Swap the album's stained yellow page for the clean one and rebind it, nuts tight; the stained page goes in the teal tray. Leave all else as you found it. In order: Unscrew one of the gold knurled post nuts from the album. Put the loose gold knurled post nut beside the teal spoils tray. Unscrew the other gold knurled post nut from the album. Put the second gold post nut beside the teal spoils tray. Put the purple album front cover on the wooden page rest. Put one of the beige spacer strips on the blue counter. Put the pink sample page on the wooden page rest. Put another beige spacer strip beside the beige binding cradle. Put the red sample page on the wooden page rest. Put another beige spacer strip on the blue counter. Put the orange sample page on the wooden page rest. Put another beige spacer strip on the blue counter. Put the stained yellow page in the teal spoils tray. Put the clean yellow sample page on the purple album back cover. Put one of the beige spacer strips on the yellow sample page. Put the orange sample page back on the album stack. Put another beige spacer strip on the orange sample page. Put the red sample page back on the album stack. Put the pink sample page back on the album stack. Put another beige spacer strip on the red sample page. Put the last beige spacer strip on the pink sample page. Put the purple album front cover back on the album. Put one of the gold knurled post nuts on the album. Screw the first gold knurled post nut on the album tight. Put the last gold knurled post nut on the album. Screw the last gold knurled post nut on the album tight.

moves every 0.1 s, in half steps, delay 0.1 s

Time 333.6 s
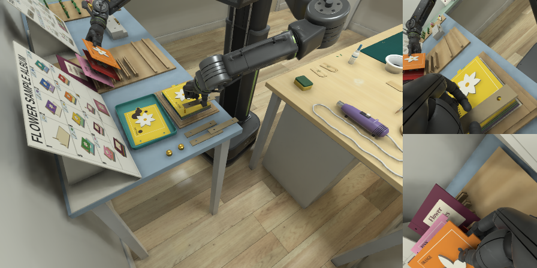C550 R388618467545505411434569471000t513536604i521544605m506544606r492534548l482535543e431585571 L497624388500600500555500417009t515477591i515447592m506463554r492465548l482465544e576559389

hold
hold
L500500503
hold
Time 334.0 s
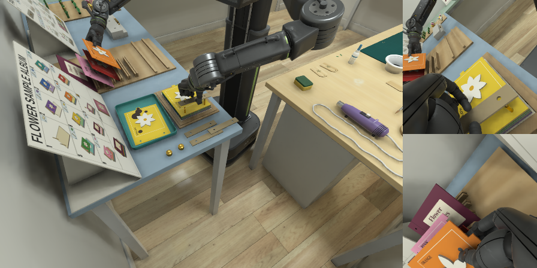C550 R388618467545505411434569471000t513536604i521544605m506544606r492535547l481535542e431585571 L494625391500600500555500417009t515477591i515447592m506463554r492465548l482465544e573560389

hold
L502504499503502495500
L502508499509504489500
L500512497513504484500
L499512498513504484500
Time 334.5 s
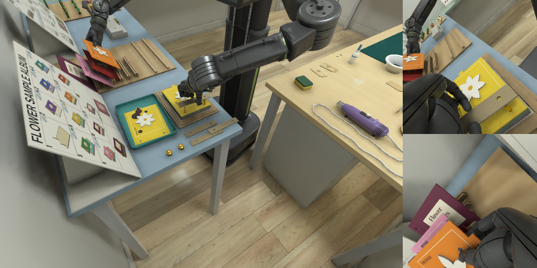C550 R388618467545505411434569471000t513536604i521544605m506544606r492535547l481535542e431585571 L495626391504600504554501416009t515477591i515447592m506463554r492465548l482465544e570561389

L499508498509504489500
L500504500505502493500
hold
hold
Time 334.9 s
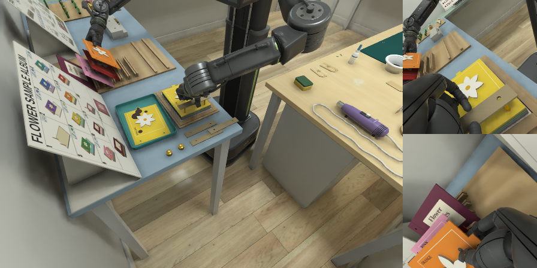C550 R388618467545505411434569471000t513536604i521544605m506544606r492535547l481535542e431585571 L494628390509599508553502415009t515477591i515447592m506463554r492465548l482465544e567562389

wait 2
L503500500
L504500502501500502500
L504502502
L504506502
L501510502
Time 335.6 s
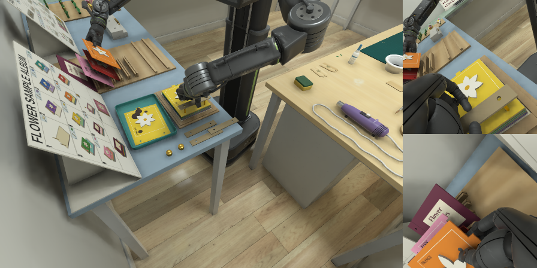C550 R388618467545505411434569471000t513536604i521544605m506544606r492535547l481535542e431585571 L495628390509599508553502415009t515477591i515447592m506463554r492465548l482465544e567562389

L501510502
L501510502
hold
Lt499497499i501506498
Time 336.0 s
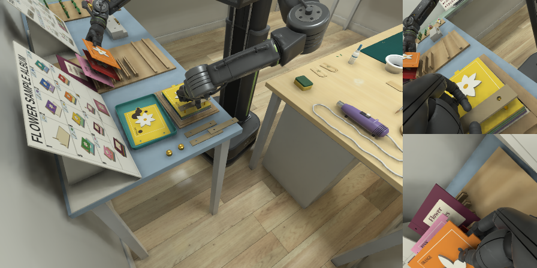C550 R388618467545505411434569471000t513536604i521544605m506544606r492535547l481535542e431585571 L495629390509599508553502415009t515477591i515447592m506463554r492465548l482465544e566563389

hold
hold
L501502502
L501504502
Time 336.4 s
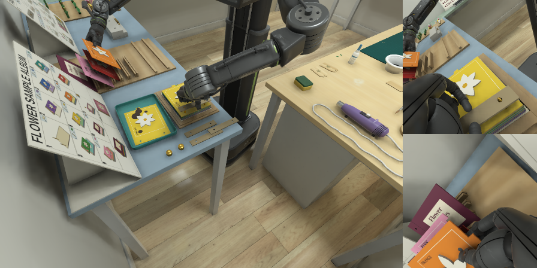C550 R388618467545505411434569471000t513536604i521544605m506544606r492535547l481535542e431585571 L495630391509599508553502415009t515477591i515447592m506463554r492465548l482465544e566564389

L501506502
hold
L503504500
hold
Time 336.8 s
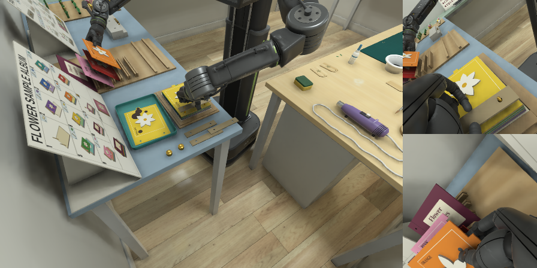C550 R388618467545505411434569471000t513536604i521544605m506544606r492535547l481535542e431585571 L495630391509599508553502415009t515477591i515447592m506463554r492465548l482465544e566564389

hold
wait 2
L500504500
hold
L501504502
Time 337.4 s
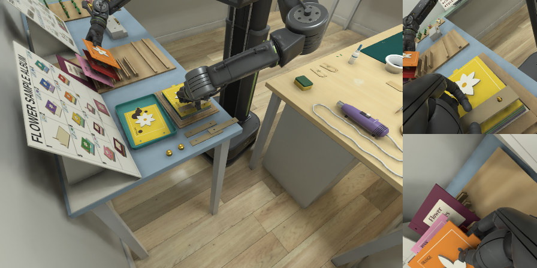C550 R388618467545505411434569471000t513536604i521544605m506544606r492535547l481535542e431585571 L494630391509599508553502415009t515477591i516447592m506463554r492465548l482465544e566564389

hold
L503504500
hold
L503506500
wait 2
L501506502499496498500
L501504502496492498500
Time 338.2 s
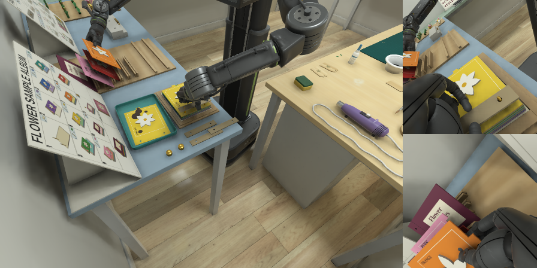C550 R388618467545505411434569471000t513536604i521544605m506544606r492535547l481535542e431585571 L494631391509599508553502415009t515477591i516447592m506463554r492465548l482465544e566564389

L501506502
L501508502497496497500
hold
hold
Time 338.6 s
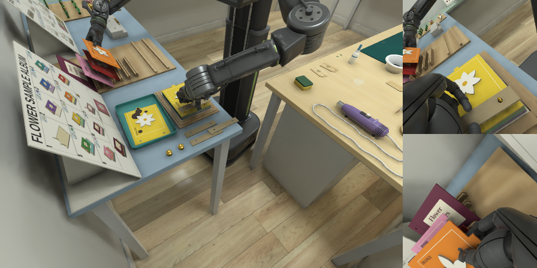C550 R389618467545505411434569470000t513536604i521544605m506544606r492535547l481535542e431585571 L494631391510599507556500417009t514477591i516447592m506463554r492465548l482465544e567564389

L503508500
Rt504533479r500501500 L504506499t501496498i500505498
L502506499
L500504500
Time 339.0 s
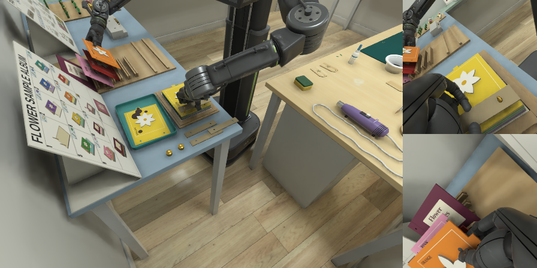C550 R388618467545505411434569471000t513536604i521544605m506544606r492536547l482535542e431586571 L494631390511599507556500417009t515477591i515448591m506463554r492465548l482465544e566564389

L500502503
L501502504
L503504503
hold
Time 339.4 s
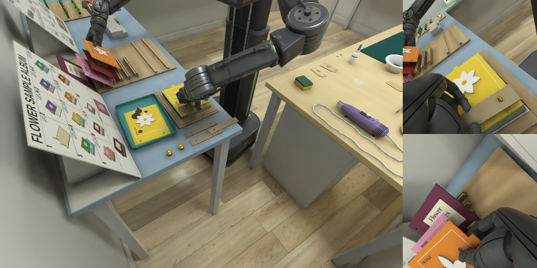C550 R388618467545505411434569471000t513536604i521544605m506544606r492536547l482535542e431585571 L494631391511599507556500417009t515477591i515448591m506463554r492465548l482465544e566564389

L503502500
L503500500
hold
hold
L500504500
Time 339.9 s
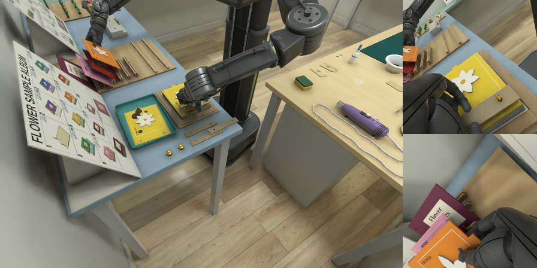C550 R388618467545505411434569471000t513536604i521544605m506544606r492536547l482535542e431585571 L495632391511599507556500417009t515477591i515448591m506463554r492465548l482465544e566564389

L500508500502500499500
L500516500502500496500
R504498502 L501520502t500497498i500503499e482502500
R513496500497500497500 Lt500499500i500501500e487502500
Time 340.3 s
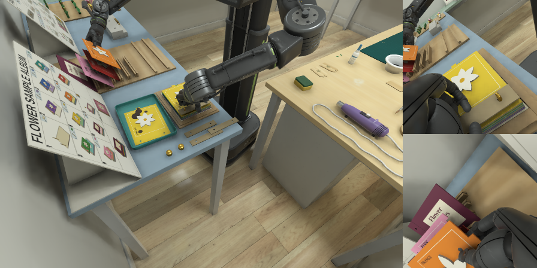C550 R388618467545505411434569471000t513536604i521544605m506544606r492536547l482535542e431585571 L494634390512599508556500417009t515477591i515448591m506463554r492465548l482465544e565565389

R526490496492502491500 Lt500501500i500499500
R551482488484502482500 Lt500502500i500499500
R576474478479502473500 Lt500503500i500498500
R599468463476502460500 Lt500503500i500497500
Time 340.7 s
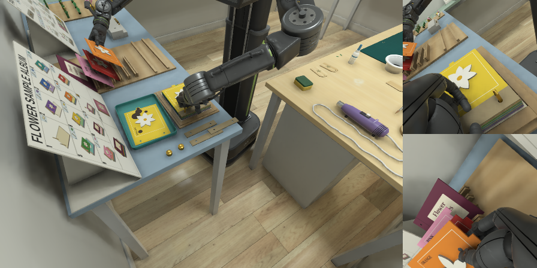C550 R393617466544498410438571468000t513536604i521544605m506544606r492536547l482535542e432586572 L494635391513599508556499417011t515478591i515447591m506463554r492465548l482465544e564565389

R615466444476500447500 L503496497500498500500t499504500i499494500m500500503r500501502l500501501
R617466421479498439500 L509478489500492503500t499502499m500500505r500502503l500500503
R609470402488496434500 L520456475497484505500i499496500m500500505r500501505l500500503
R596476384498494433500e464506420 L535436452492472509500m500500505l500501502
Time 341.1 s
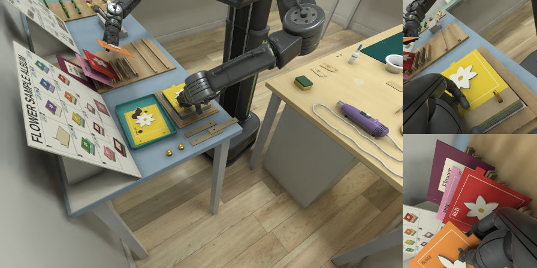C550 R410611456539475412460582459000t513536604i521544605m506544606r492536547l482535542e434589573 L495634390512599508558499418017t514482591i514441591m506463558r492467551l482466546e565565389

R583484372510492434500 L551426433489458512500r500499503l500501502
R570494364521488438500 L564420414488448513500r500500502
R564502359531486444500 L567422409487442516500
R565508360540482455500 L552442432489456512500l500500501
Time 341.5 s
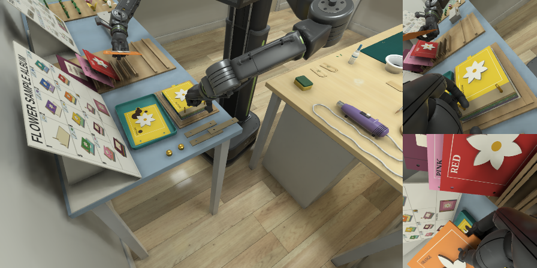C550 R423608436532466412494592462000t513536604i521544605m506544606r492536547l482535542e429589559 L502622379504600503575499434018t514482590i514440591m506463562r492466555l482467548e578559390

R572514368547480465500 L531466463l500500501
R586518388553480479500 Lm500500501
R599522410554480493500 Ll501501501
R614520440550482510500
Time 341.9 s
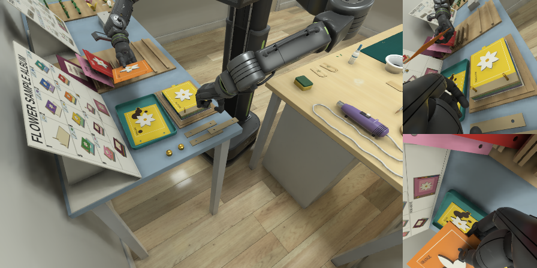C550 R436611415537481409515598486000t513536604i521544605m506544606r492536547l482535542e423585535 L507617371500600500584500446018t514482590i514440591m506463562r492467555l482467549e588555392

R620518466545484522500
R620514493537486529500
R613510509529488531500
R599508521522492532500
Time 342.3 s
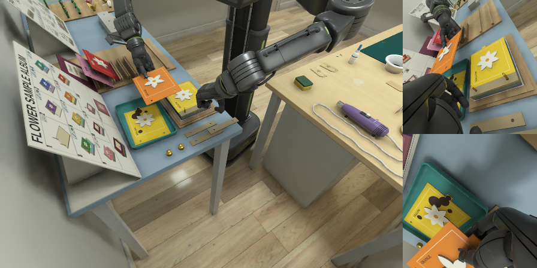C550 R455616409546508412505599511000t513536604i521544605m506544606r492536547l482535542e421576519 L508617371500600500584500446018t514482590i514440591m506463563r492467555l483468550e588555392

R590504526516494528500
R583502529513494528500
R577500529509494526500
R555500521
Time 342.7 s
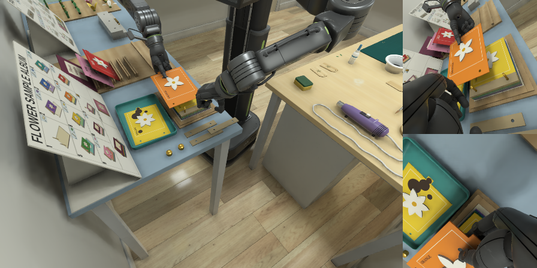C550 R470617413547523415488597520000t513536604i521544605m506544606r492536547l482535542e422572513 L508617371500600500584500446018t514482590i514440591m506463563r492467555l483468550e588555392

R530498514503498510500
hold
hold
hold
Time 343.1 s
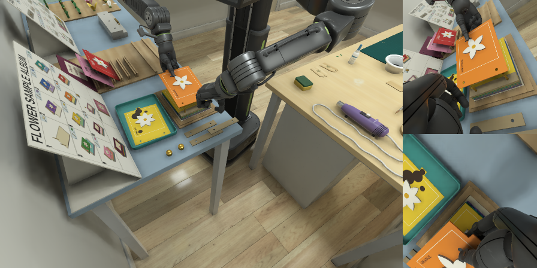C550 R475617415546528416481596522000t513536604i521544605m506544606r492536547l482535542e423572510 L508617371500600500584500446018t514482590i514440591m506463563r492467555l483468550e588555392

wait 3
L500498503
hold
hold
R501506502500498497500
R503514503t503533480m498481488
R504518502500496494500
R503520503500496494500
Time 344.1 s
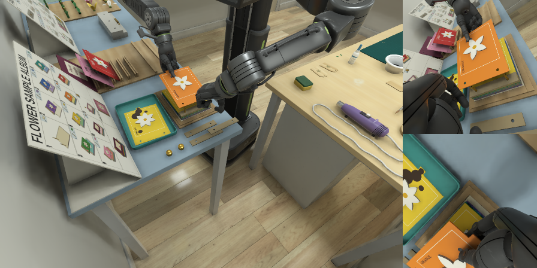C550 R475618415547528416482596522000t513536604i521544604m505544606r492536547l482535542e423572510 L508617371500600500584500446018t514482590i514440591m506463563r492467555l483468550e588555392

hold
hold
hold
R501500502
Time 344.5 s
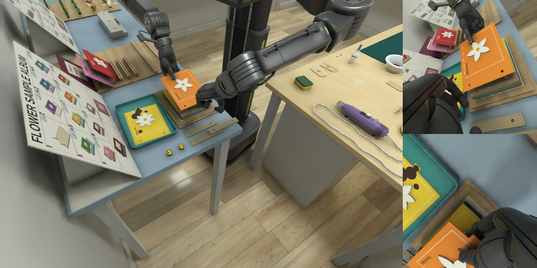C550 R476621415549527417484596522000t513536604i521544604m505544606r492536547l482535542e423573510 L507617371500600500584500446018t514482590i514440591m506463563r492467555l483468550e588555392

hold
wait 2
R500500503502502499500
R500506503
R500512503
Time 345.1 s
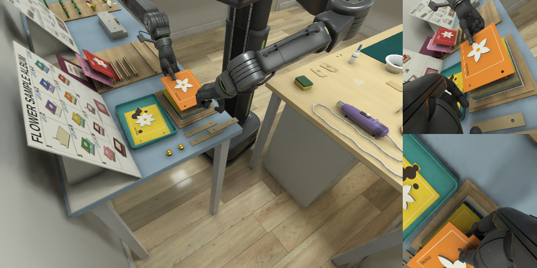C550 R476621415549527417484596523000t513536604i521544604m505544606r492536547l482535542e424574510 L507617371500600500584500446018t514482590i514440591m506463563r492467555l483468550e588555392

R500516503
R500516503
R500512503
hold
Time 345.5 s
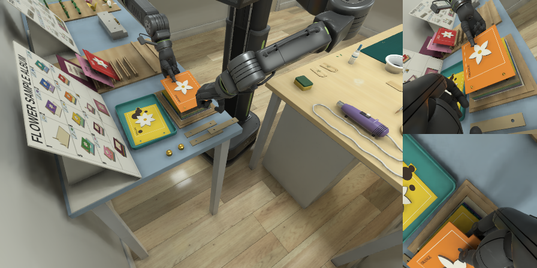C550 R476623415549528417485596523000t513536604i521544604m505544606r492536547l482535542e424575510 L508617371500600500584500446018t514482590i514440591m506463563r492467555l483468550e588555392

hold
hold
hold
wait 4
R501508504 L518520509498514501500
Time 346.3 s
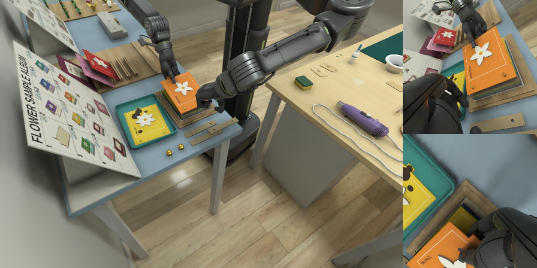C550 R476624415549528417485596523000t513536604i521544604m505544606r492536547l482535542e424575510 L507617371500600500584500446018t514482590i514440591m506463563r492467555l483468550e588555392

R501518504t503526486i496487494m499486491 L537540513497530503500
Rt501509496i499496498m500495497 L553558516497542503500
R500506503t500499500i500501500m500501500 L557564517497546505500e503514503
R498496501t500499500i500501500m500501500 L560566518497548505500
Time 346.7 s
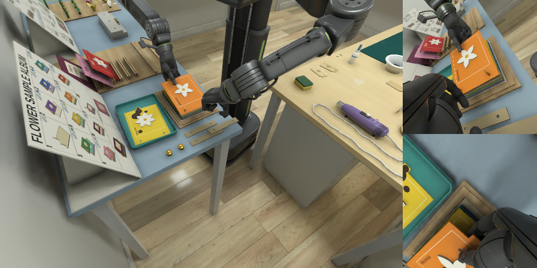C550 R476627415549528417485596523000t513534604i521545605m505545606r492536547l482535542e425576510 L514624373498600499572500431018t514482590i514440591m506463563r492467555l483468550e589557393

R498492501t500499500i500502500m500502500 L557564517495546504500
R501490502t500499500i500502500m500502500 L541546515497534503500
R500490503501502502500t500494500i500506500m500506500r500499501l500499501
R488492508512506505500t500491500i500509501m500508500r500499504l501498502
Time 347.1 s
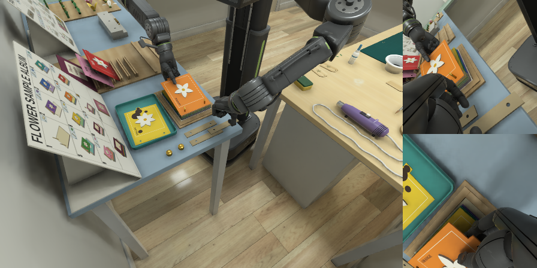C550 R476626415548528417485596523004t513532605i521548605m505548606r492536547l481535543e425576510 L521633375495600498557501418018t514482590i514440591m506463563r492467555l483468550e590559393

R475496514525512510500i499508500m500506499r500499503l500499503e496470480
R466502519533516514500r500499505l501498504e498464473
R466506521537516516500i499500500r500499504l500499504
R472514519537514516500r500499504 L501498502
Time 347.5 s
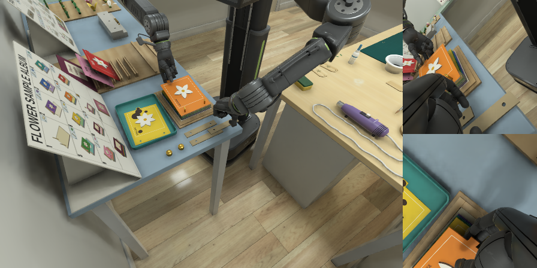C550 R472626417542540419481591536018t513525604i520556605m505554605r492534552l482533546e424573508 L522633375496600498556501417018t514482590i514440591m506463563r492467555l483468550e590559393

R479522518533510514500l500500502
R488528513522504510500
R491530511l500500502
R493522514505500503500
